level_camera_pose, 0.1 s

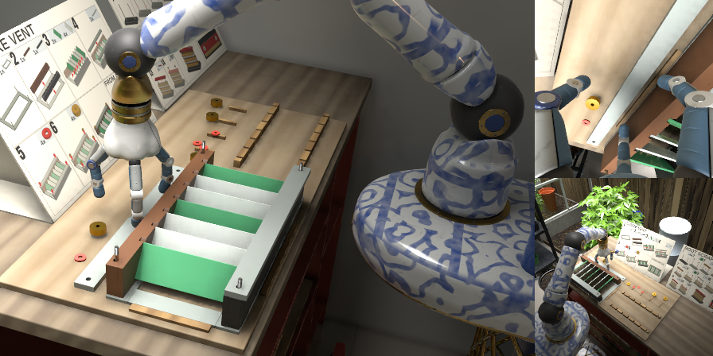R -161 648 993, 1 100 0, 96 -1 -28, 105, tips 0 -60 147, 53 30 147, -53 31 147. Camera 707, 5 51 86, 100 -9 0
R460662498501600500596499472105t500500500i500500500m500500500

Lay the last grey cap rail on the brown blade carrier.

R460665498501600500596499472105
